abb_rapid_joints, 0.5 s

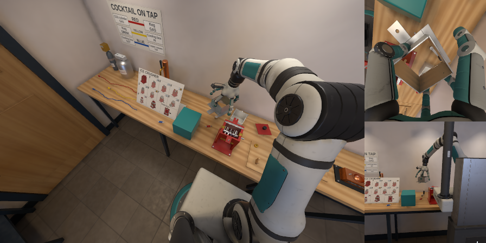R joints -25 27 91 4 58 52, 595 262 269, 5 9 -99, 87 -50 0, 92, tips 0 -61 146, 88 -28 145, 27 42 146, -27 42 146, -89 -29 145. Torso joints 706. Base. Camera 4 224 839, 48 27 -83, 50 -87 0
MoveAbsJ [-24.5,26.7,90.5,4.1,57.7,52.5], vmax, fine, tool0;
g_MoveTo 91.8;
Set_thumb [0.0,-60.9,146.3];
Set_index [88.5,-28.5,144.8];
Set_middle [27.2,42.4,146.2];
Set_ring [-27.2,42.5,146.3];
Set_little [-89.5,-29.0,145.1];
Set_torso [705.9];
Set_base [0.0,0.0,0.0];

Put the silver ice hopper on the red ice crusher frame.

MoveAbsJ [-15.0,13.7,110.0,8.6,54.6,14.3], vmax, fine, tool0;
g_MoveTo 77.0;
Set_thumb [0.0,-26.7,138.8];
Set_index [88.6,-28.4,144.7];
Set_middle [27.2,16.3,140.2];
Set_ring [-27.5,16.2,140.3];
Set_little [-90.1,-29.3,144.4];
Set_base [0.0,-0.1,0.0];
